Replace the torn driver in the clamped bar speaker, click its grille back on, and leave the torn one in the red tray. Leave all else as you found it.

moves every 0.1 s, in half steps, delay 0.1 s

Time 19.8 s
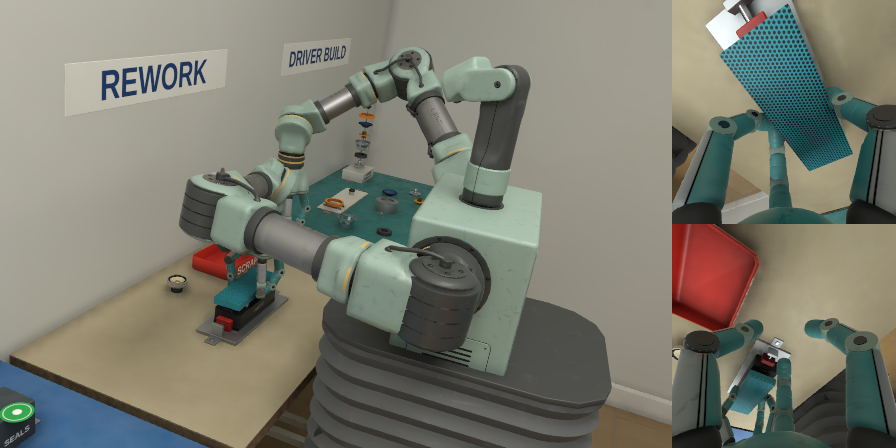C521 R489641607500600500593500463050t500467647i529517647m471517647e549545613 L480656555496600502408495538039t500553646i506487640m494487640e467588485

R498496481e493512505 L499458488i494527488m506527488
R492496462e487514504 L495442475i495527489m505527489
R484496431e473518500 L484444440t500456486i496528489m504527489
R476496402e457516491 L471458404i497528490m503527490
R469496378e441516483 L461480374
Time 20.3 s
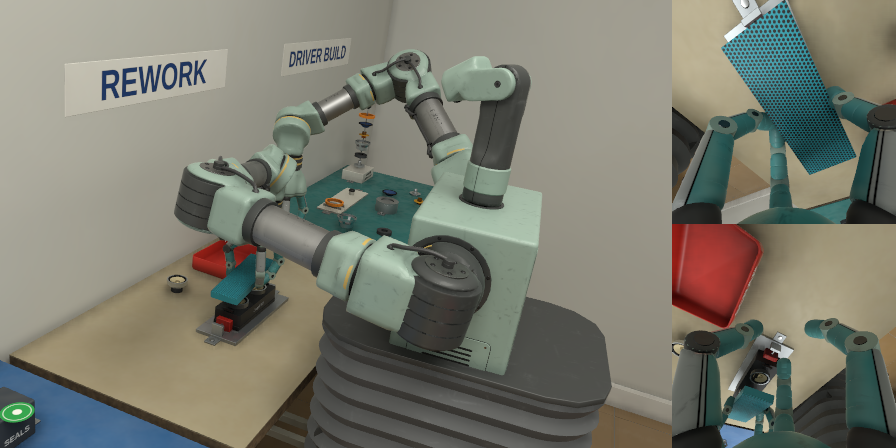C521 R487641602500600500593500463050t500467647i529517647m471517647e548546614 L479648550496600502408495538039t500554646i506488640m493488640e465583482

R464494364502502501500e429512472 L456492358i499528490m502527490
R464494360e422516469 L456500354
R464494360e418518462 L456504354
R467496364e416526461 L458504355i499527491m501527491
R469496373e421550475 L458504355
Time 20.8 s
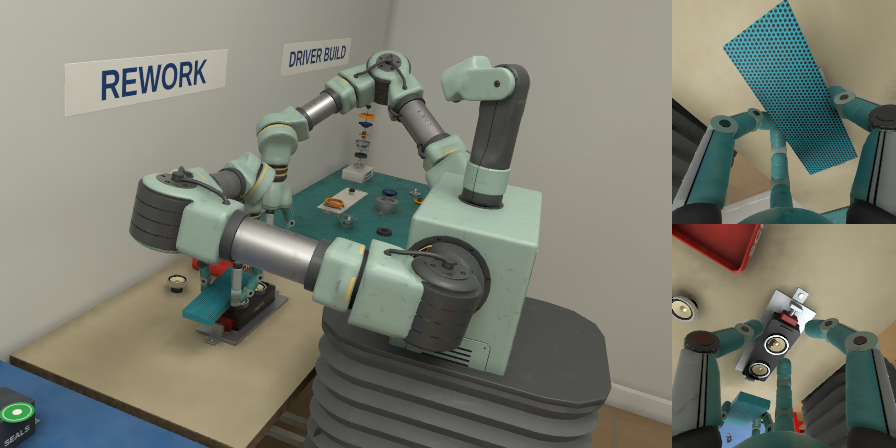C521 R480640577500600501593500462050t500467647i529517647m471517647e536548609 L470647524496600503408495538038t500555646i506489641m493489640e456581458

R474496394e433566490 L459504357
R480496420e446572499 L462502365
R489496452e467554503 L468502389
L475500417
L485500450
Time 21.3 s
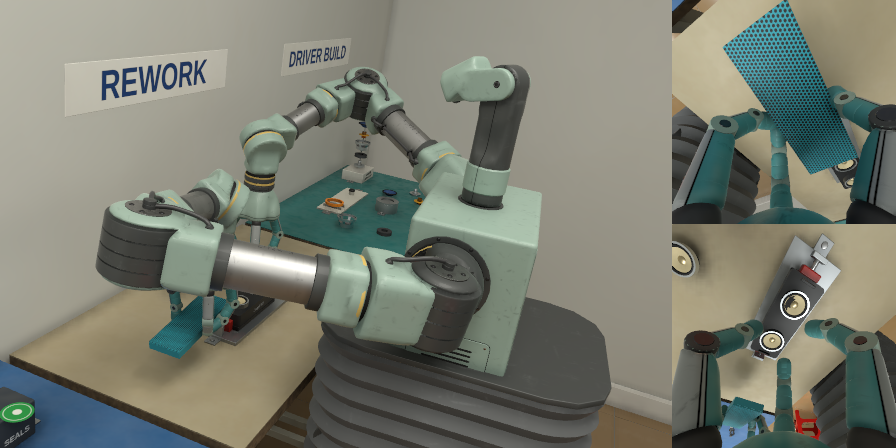C521 R476640560500600501593500462050t500467647i529517647m471517647e524558606 L463649499496600502408495538038t500555646i506489641m493489641e454581431

L495498475
hold
hold
Lt500455486m500526491
hold
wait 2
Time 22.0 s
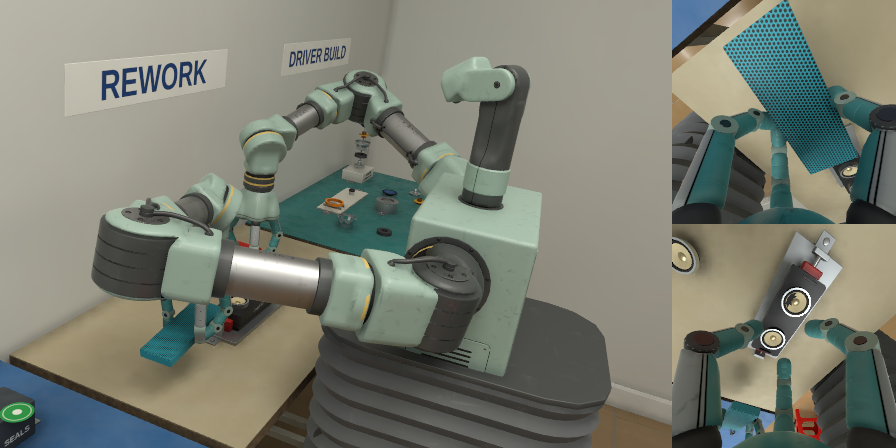C521 R476640559500600500593500462050t500467647i529517647m471517647e523559606 L461649494496600502408495538038t500556646i506489641m493489641e455581424

R503498499
R503500499 L502498501
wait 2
R508508506500516500500
R512518515500530500500
R518530523500544500500
R518538525500548500500
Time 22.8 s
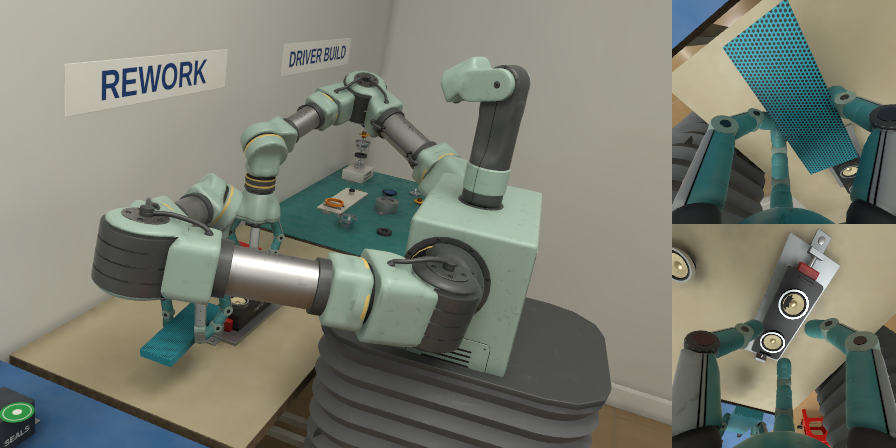C521 R477642560500600500589500454050t500467647i529517647m471517647e524560607 L461649495496600502408495538038t500556646i506489641m493489641e455581424

R519544524500550500500
R515546519500550500500
R511550513500550500500e495526509
R509552509500546500500e489518499 L503496499
R505548503500534500500e484508492
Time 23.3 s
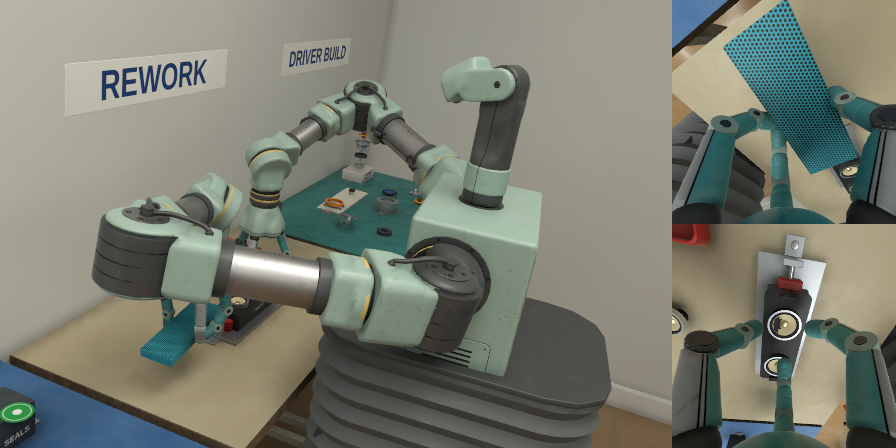C521 R479651565500600500570500428050t500467647i529517647m471517647e525565611 L461649495496600502408495538038t500556646i506489641m493489641e455581424

R504542502e483504489
R503526499e487502491
R503514499
hold
hold
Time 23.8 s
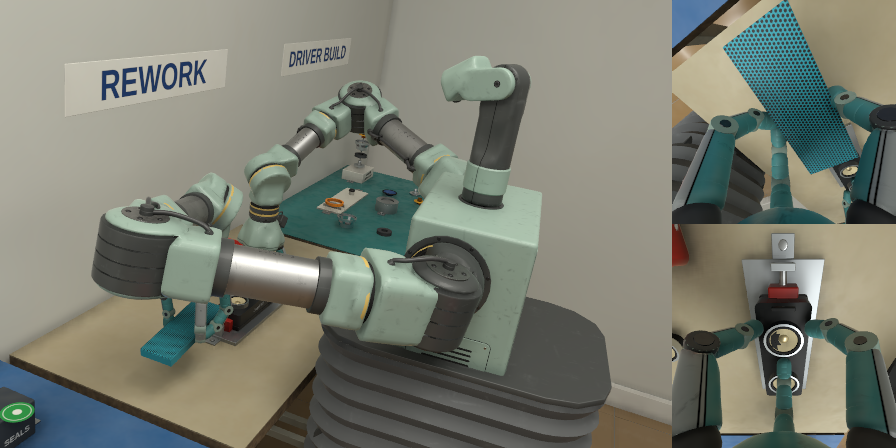C521 R479657565500600500561500421050t500467647i529517647m471517647e523566609 L461649495496600502408495538038t500556646i506489641m493489641e455581425

hold
Rt500504500i496498500m503498500
Rt500510500i496497500m509495500
Rt500505500i496497500
R501500498t500505500i495497500m504498500
Rt500502499i499500499m501499499
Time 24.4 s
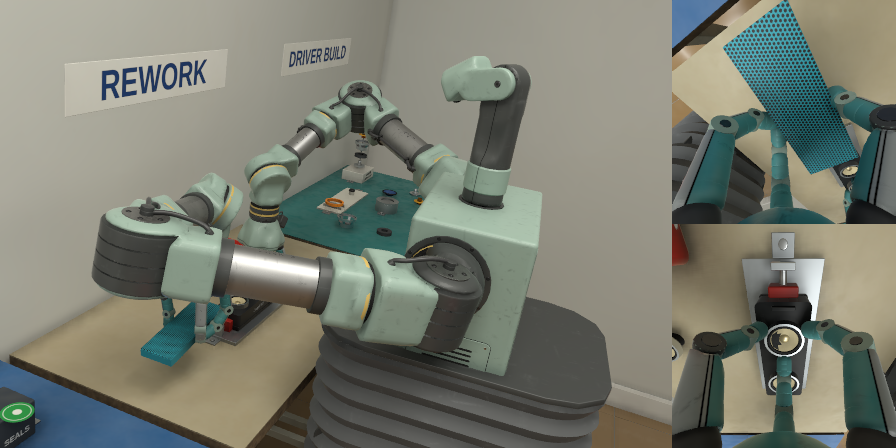C521 R479657565500600500561500421041t500472647i526514647m476514647e523565609 L461649495496600502408495538038t500556646i506489641m493489641e455581425

Rt500506498i495498498m505497498
Rt500509497i491495496m509494496
Rt500511496i488493495m512492495
Ri489493496
R503502499
R503504499i489494496
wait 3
R503494499
R503480499
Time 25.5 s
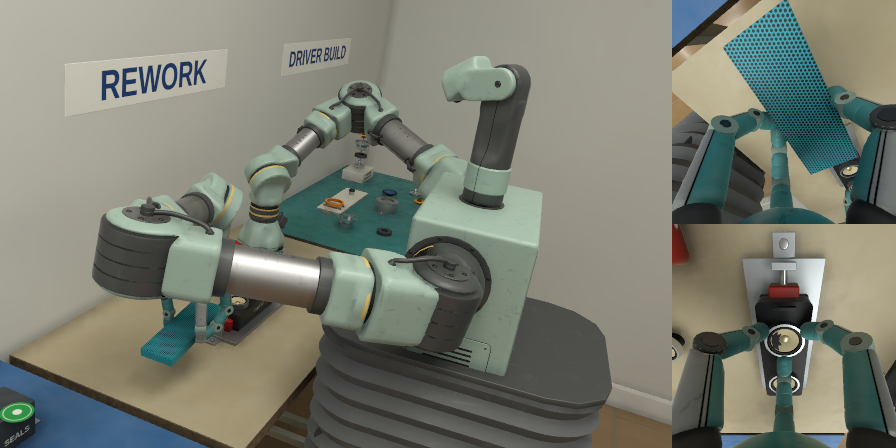C521 R479658565500600500561500421039t500473646i524514646m477514646e523566609 L461649495496600502408495538038t500556646i506489641m493489641e455581425

R503458499
R500436504t500508498i491494497m510494497
R490428533501500503500
R478434569500500504500
R461456606501500507500t500508497
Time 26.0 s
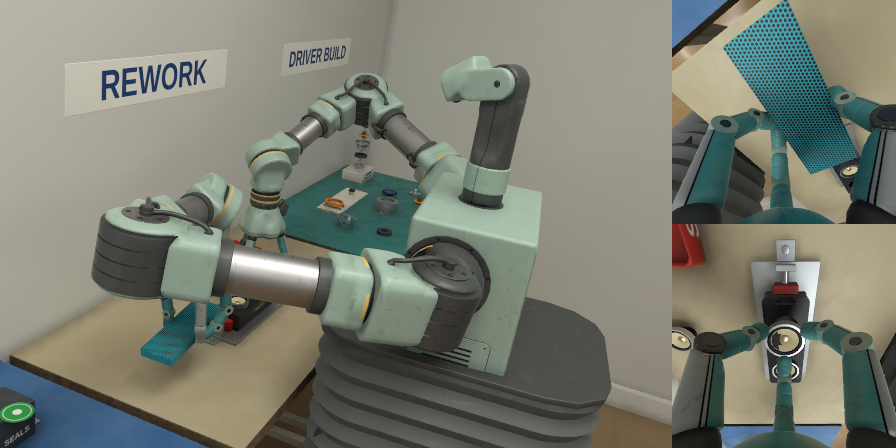C521 R479649567500600500561500421039t500473647i525514646m477514647e526561609 L461649495496600502408495538038t500556646i506489641m493489641e455581425

R454478629t500507498i492496498m508494497
R449496642501498507500
R447502646
R446504648503500508500i492495497e510536521
R447506646503500508500
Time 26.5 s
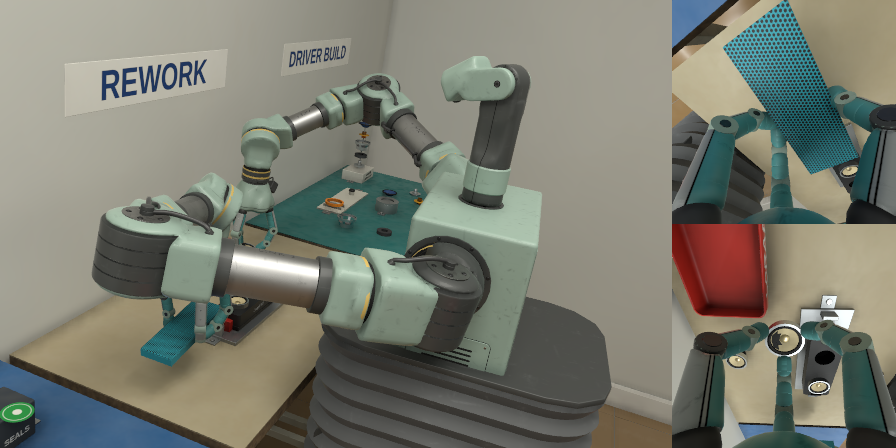C521 R469646592496600500561502421039t500473647i525514647m476514647e533561614 L461649495496600502408495538038t500556646i506489641m493489641e455581424

R449510642503500508500t500509497i490494496m510494496
R454518632m510493496
R466526602502500505500t500510496i489493495m512493495e471528492 L501498498
R477532567e469518486
R487524534503500504500e474504484
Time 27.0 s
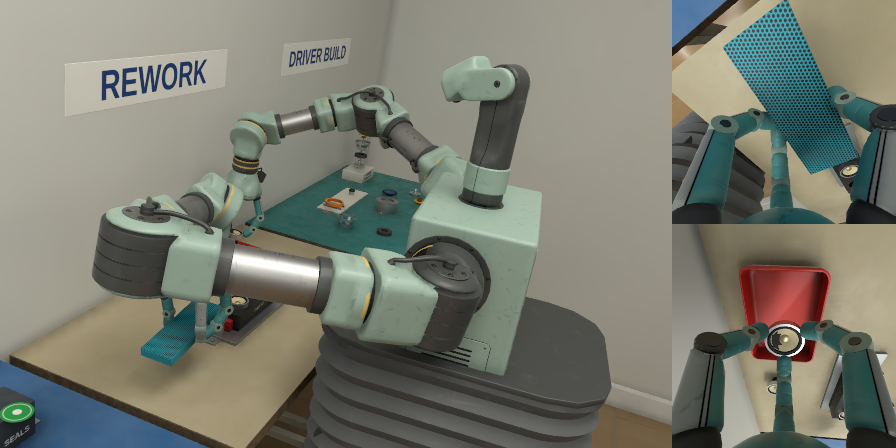C521 R460650617492600500561505421039t500473647i524514646m477514647e532568616 L461649495496600502408495538038t500556646i506489641m493489641e455581424

Rt500507498i493496498m508494497
hold
Ri492496497
Ri492495497
hold
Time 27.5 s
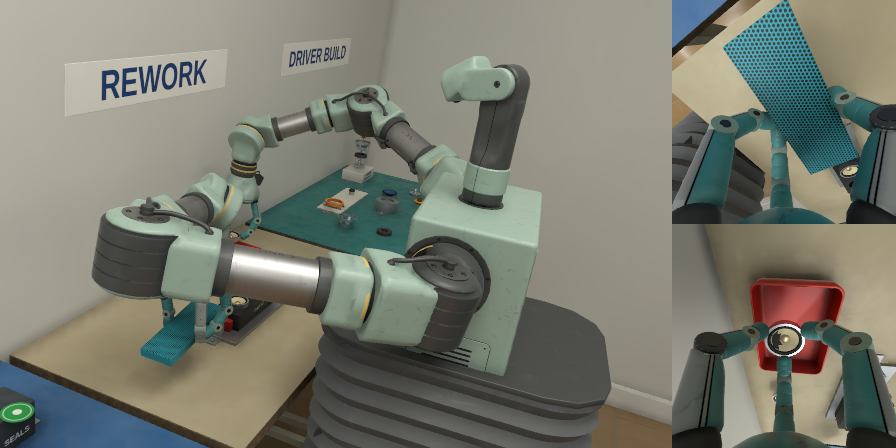C521 R458653620491600501561506421039t500473647i525514647m477514647e530568615 L461649495496600502408495538038t500556646i506489641m493489641e455581424

R504500497
R512506495
R520518492
R522534491e501510503
R520546492e488510496
R514546494e484508492
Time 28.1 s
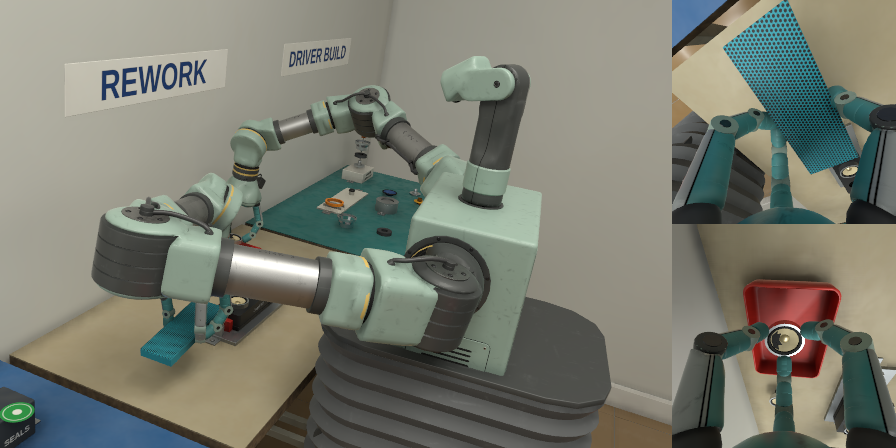C521 R460655619491600501561506421039t500473647i525514647m476514647e531568616 L461649495496600502408495538038t500556646i506489641m493489641e455581424

R507536495e478502486
R504522497e481502488
hold
hold
hold
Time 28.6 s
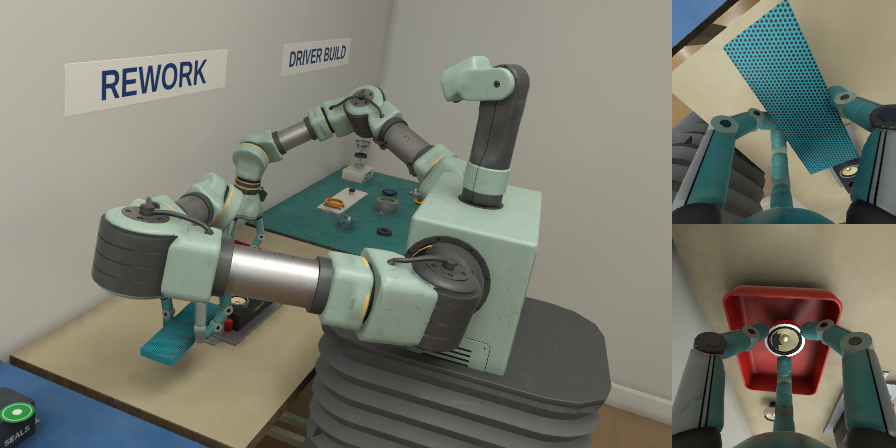C521 R461662619491600501561506421039t500473647i525514647m476514647e529568614 L461649495496600502408495538038t500556646i506489641m493489641e455581424

hold
Rt500505498i494497498m506496498
R502494496t500502499i498499499m502499499
Rt500499500i501500500m499500500
Rt500498500i502501500m498501500
R501492498t500497500i503502500m497501500
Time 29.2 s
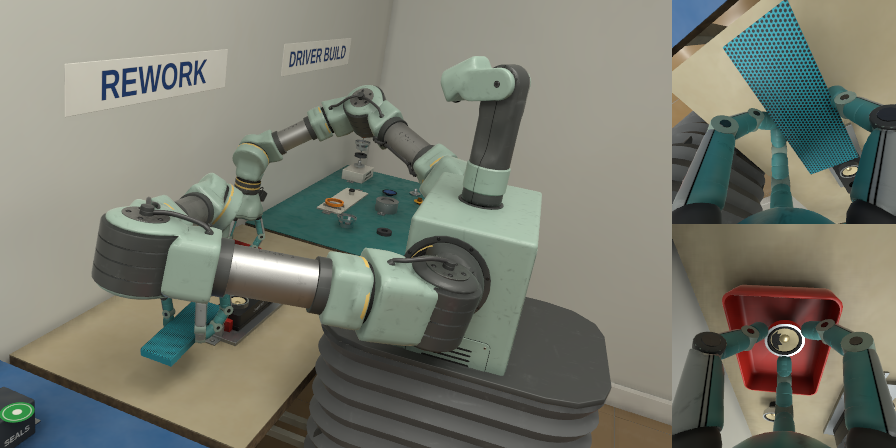C521 R461662619491600501561506421042t500472647i526515647m475515647e529568614 L461649495496600502408495538038t500556646i506489641m493489641e455581424

R503486499t500496500i504502500m496502500
R504472497t500493500i505503500m494503500
R508458497i503502500
R517454498501510498500
R527458496500520496500
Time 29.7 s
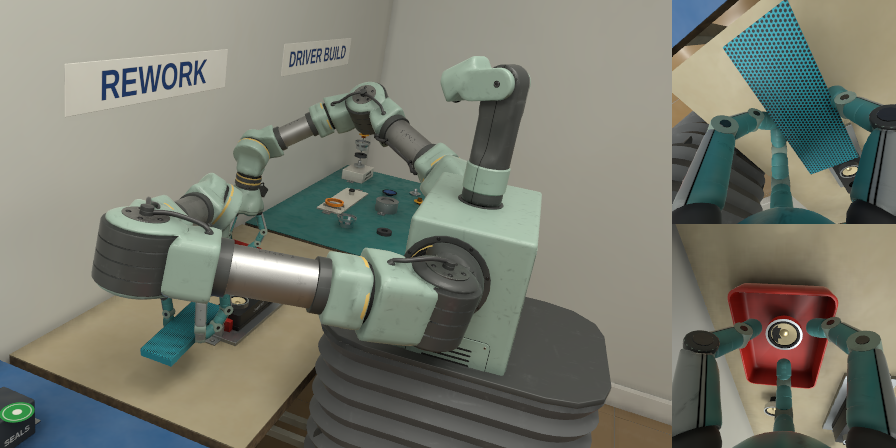C521 R462659619491600501561506421055t500464647i531518647m469517647e529566614 L461649495496600502408495538038t500556646i506489641m493489641e455581424

R536470496497532492500
R540482496497540489500
R542490497497544489500
R540494496497544489500
R529496497498534490500
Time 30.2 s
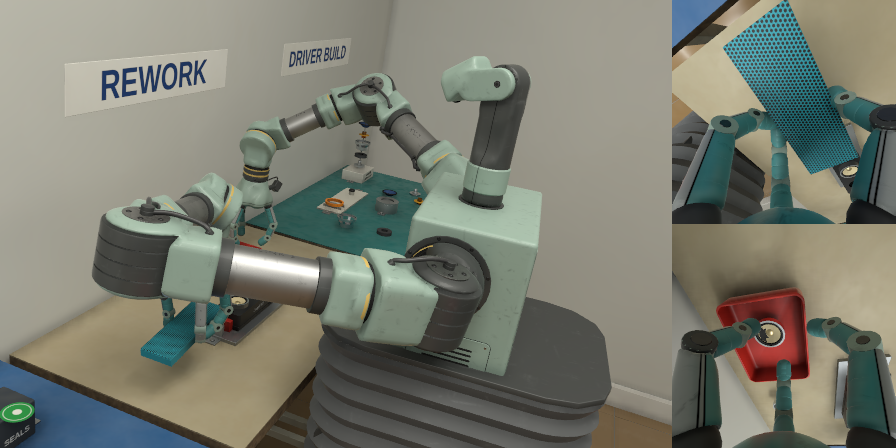C521 R468654619497600501542502410056t500464647i531518647m469518647e532561614 L461649495496600502408495538038t500556646i506489641m493489641e455581424

R518496496
hold
hold
R504496497500500500500
hold
hold
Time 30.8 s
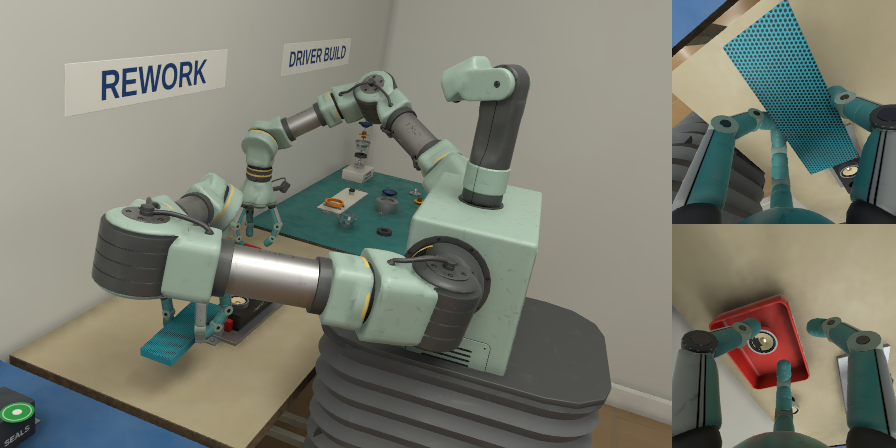C521 R471654618500600500531500405056t500464647i531518647m469518647e533560614 L461649495496600502408495538038t500556646i506489641m493489641e455581424

R501498498 B500500501
B499501510
B498502526
B496503544
B495503558
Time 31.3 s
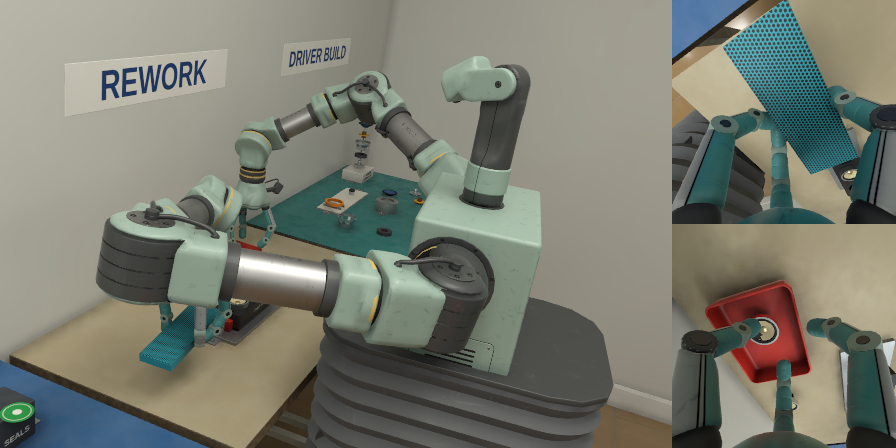C521 R466655614500600500536500407056t500464647i531518647m469518647e529560612 L461649490496600501406495534038t500556646i506489641m493489641e457581421

B494504567
B494504570
B495504566
B495503556
B497502541
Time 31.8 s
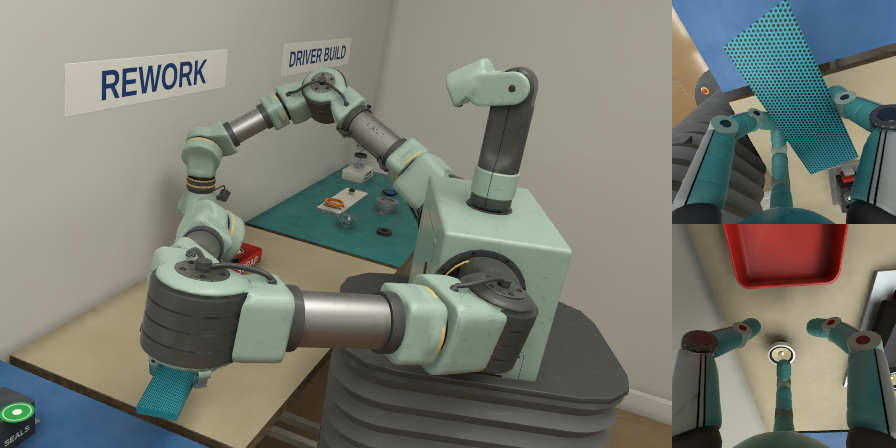C521 R442654583500600501556500417056t500464647i531518647m469518647e505560597 L466649461495600501401495511038t500556646i506489641m493489641e477581394

B498501523
hold
hold
hold
hold
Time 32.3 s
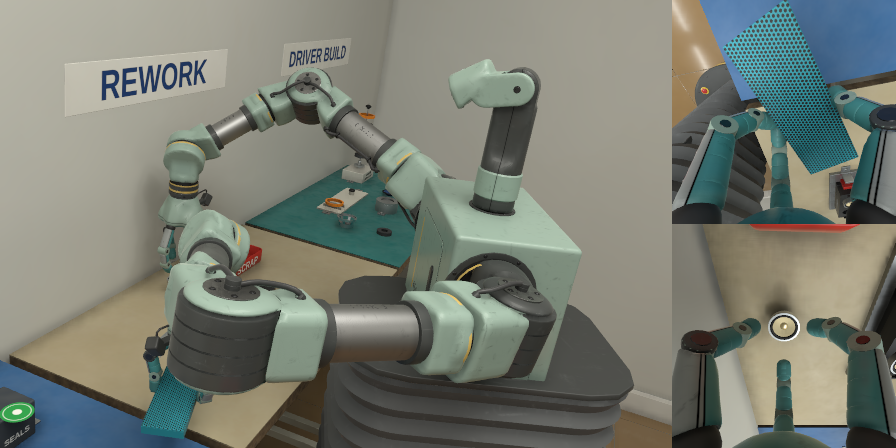C521 R437654575500600501561500421056t500464647i531518647m469518647e497560590 L468649455495600500400495506038t500556646i506489641m493489641e485581386

hold
R502498496
R503508495
R502522492
R500534491
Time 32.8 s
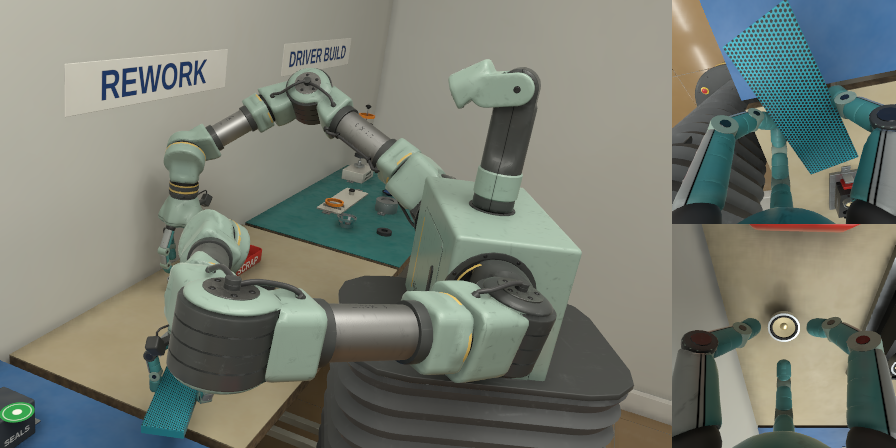C521 R437655575500600500561500421056t500464647i531518647m469518647e497560591 L468649455495600500400495506038t500556646i506489641m493489641e485581386

R502542492
R501538494
R502532496
hold
R503508499
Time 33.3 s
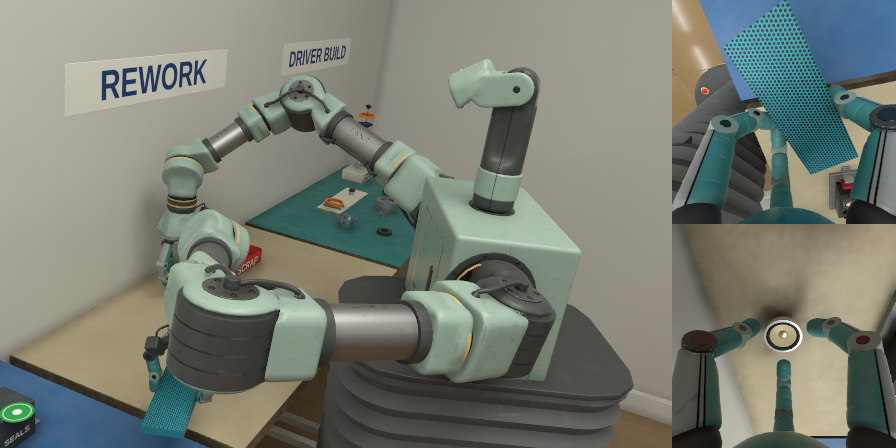C521 R437662574500600500561500421056t500464647i531518647m469518647e494564590 L468649455495600500400495506038t500556646i506489641m493489641e485581386

hold
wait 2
R503500499t500510500i493496500m508496500
R504502500t500513500i489494500m511494500
Rt500507500i495497500m506497500
Rt500505498i493496498m507496498
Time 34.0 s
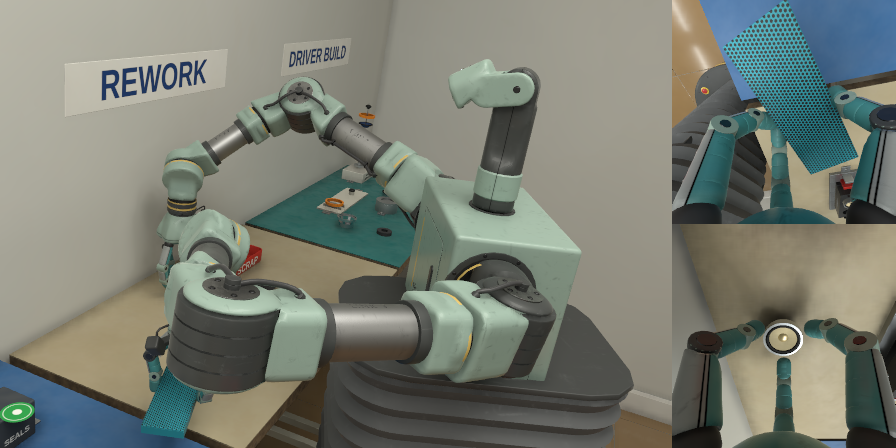C521 R437664574500600500561500421044t500471647i526515647m474515647e494565590 L468649455495600500400495506038t500556646i506489641m493489641e485581386

Rt500507497i491494496m510494496
Rt500510496i488493495m512493495
hold
Ri489494496
Rt500508497
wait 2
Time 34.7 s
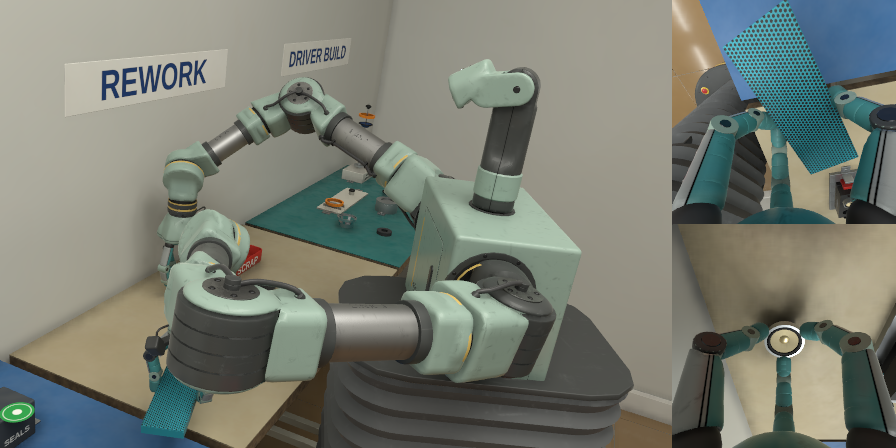C521 R437664574500600500561500421039t500473646i524514646m476514647e494565590 L468649455495600500400495506038t500556646i506489641m493489641e485581386

R501482498
R503462499
R505430498
R518404496
R549402487
R584416481e564434529
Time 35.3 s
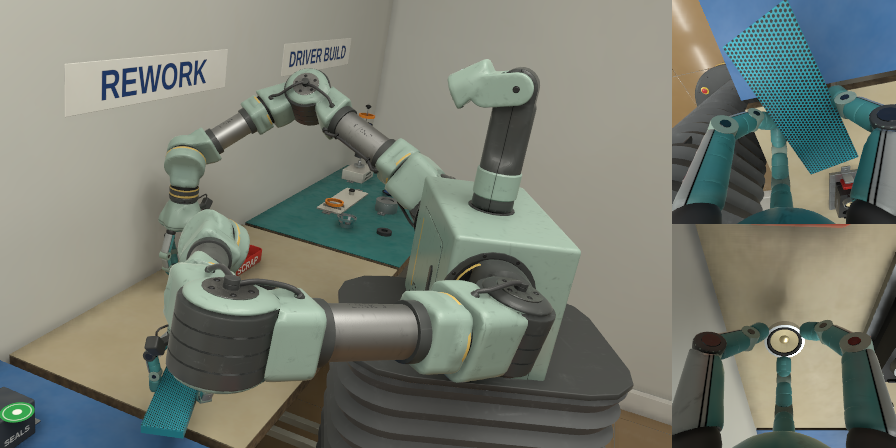C521 R438654574500600500561500421039t500473646i524514646m476514647e496560590 L468649455495600500400495506038t500556646i506489641m493489641e485581387

R618444473e575442539
R637468470e578454545
R647484468
R648492466
R643504468
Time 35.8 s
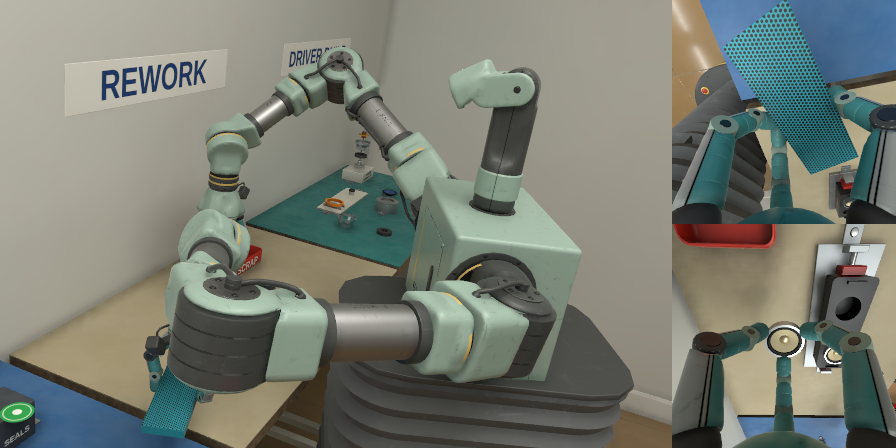C521 R460646569499600501561501421039t500473646i524514646m476514647e511549597 L468649455495600500400495506038t500556646i506489641m493489641e485581386

R628514470
R592528478
R557536486
R526530493
hold
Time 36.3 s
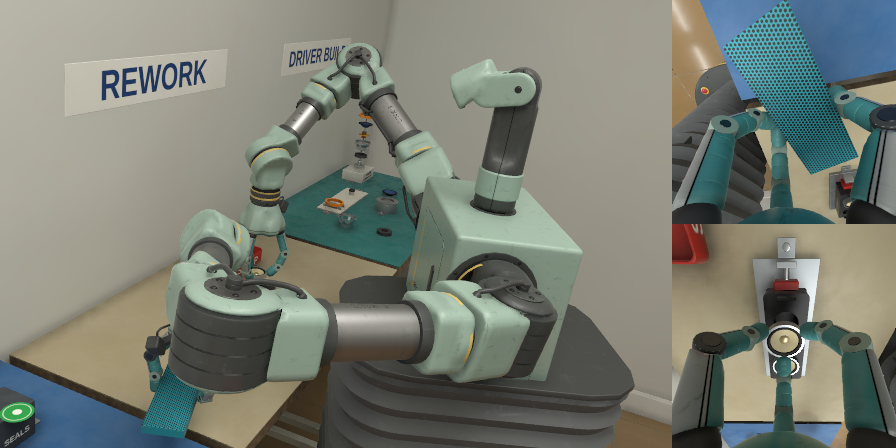C521 R479650565500600500561501421039t500473646i524514646m476514647e520546602 L468649455495600500400495506038t500556646i506489641m493489641e485581387

hold
hold
hold
hold
R500514500
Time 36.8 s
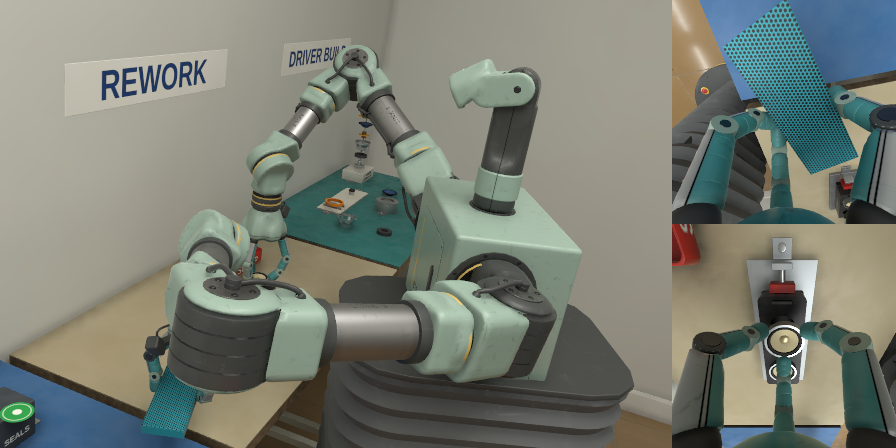C521 R480652565500600500561500421039t500473646i524514646m476514647e519547603 L468649455495600500400495506038t500556646i506489641m493489641e485581387

R497528501
R498534499
R500530500
R501518498
hold
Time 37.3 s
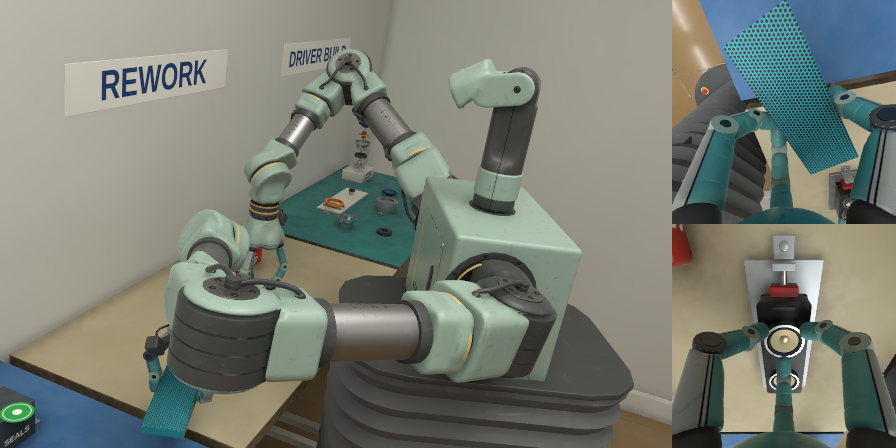C521 R479657565500600500561500421039t500473646i524514646m476514647e516550602 L468649455495600500400495506038t500556646i506489641m493489641e485581387

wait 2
Rt500506498i492495497m508495497
R503496499t500502499i497498499m503498499
Rt500499500i501500500m499500500
Rt500498500i502501500m498501500
R503492499t500497500i503502500m497502500
R503490499t500496500i503502500m496502500
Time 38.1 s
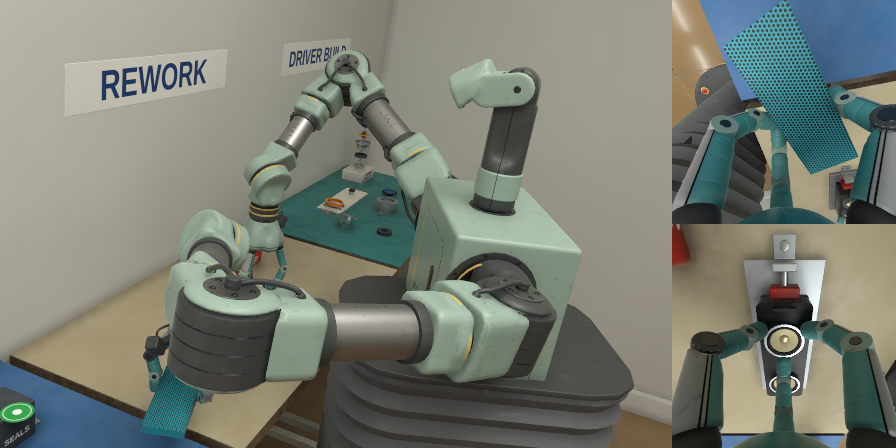C521 R479657565500600500561500421042t500471647i526514647m474514647e515550602 L468649455495600500400495506038t500556646i506489641m493489641e485581387

Rm497502500
hold
Rt500499500i501501500
Rt500499500
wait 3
R503478499
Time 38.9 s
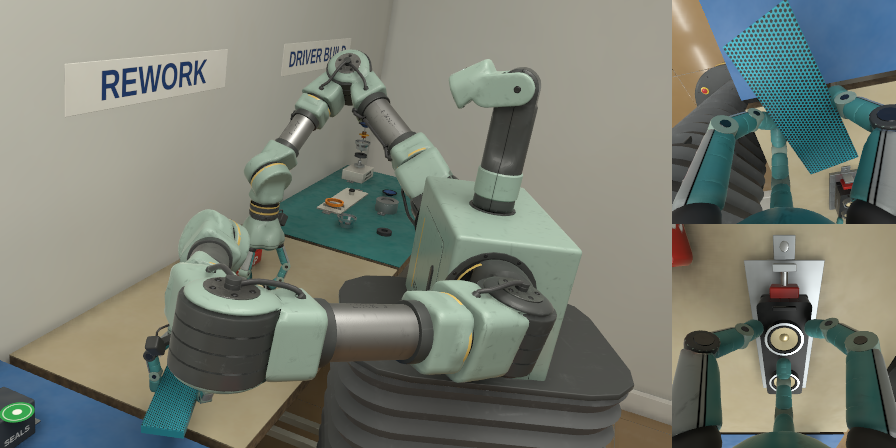C521 R479656565500600500561500421051t500467647i529516647m471516647e516550602 L468649455495600500400495506038t500556646i506489641m493489641e485581387

R503458499
R503426506
R504408513
R503408520
R503424520
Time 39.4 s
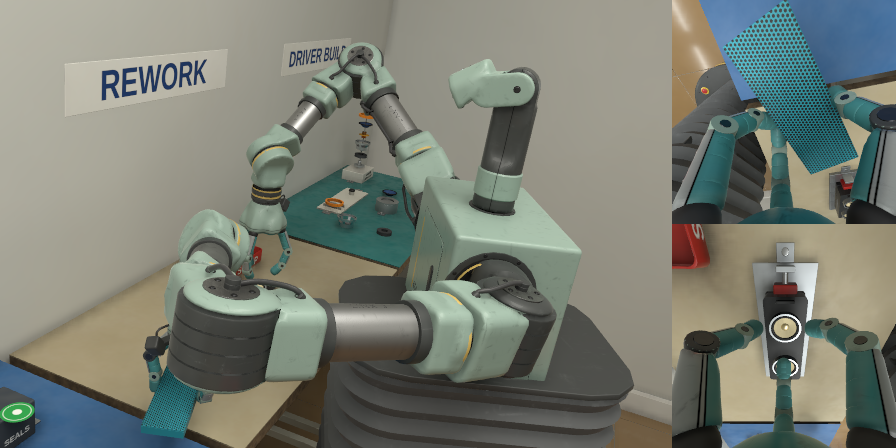C521 R479646567500600500561501421051t500467647i529516647m471516647e521546603 L468649455495600500400495506038t500556646i506489641m493489641e485581387

R503452515
R503474508
hold
hold
hold
